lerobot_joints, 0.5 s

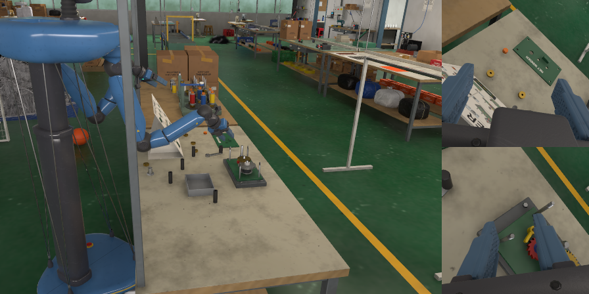R joints 42 8 112 20 -79 119, 519 -506 965, 69 -17 -71, 22 -88 42, 42. L joints -23 21 129 0 -93 17, 581 5 1158, 77 -32 -54, -22 -94 25, 94. Torso joints 686. Base. Camera -1004 -1442 1621, 78 50 -37, 55 -84 3
{"right_j1.pos": 41.6, "right_j2.pos": 8.2, "right_j3.pos": 111.8, "right_j4.pos": 19.8, "right_j5.pos": -79.1, "right_j6.pos": 119.1, "right_grip.pos": 44, "left_j1.pos": -22.9, "left_j2.pos": 20.9, "left_j3.pos": 128.9, "left_j4.pos": -0.1, "left_j5.pos": -92.6, "left_j6.pos": 17.4, "left_grip.pos": 100, "t1.pos": 685.9, "forward.pos": 0.0, "left.pos": 0.0, "turn_left.pos": 0.0}

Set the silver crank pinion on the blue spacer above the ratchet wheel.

{"right_j1.pos": 25.7, "right_j2.pos": -4.0, "right_j3.pos": 117.0, "right_j4.pos": 3.8, "right_j5.pos": -57.4, "right_j6.pos": 120.3, "right_grip.pos": 44, "left_j1.pos": -22.9, "left_j2.pos": 20.9, "left_j3.pos": 128.8, "left_j4.pos": -0.1, "left_j5.pos": -92.6, "left_j6.pos": 17.4, "left_grip.pos": 100, "t1.pos": 685.9, "forward.pos": -0.1, "left.pos": 0.0, "turn_left.pos": 0.0}
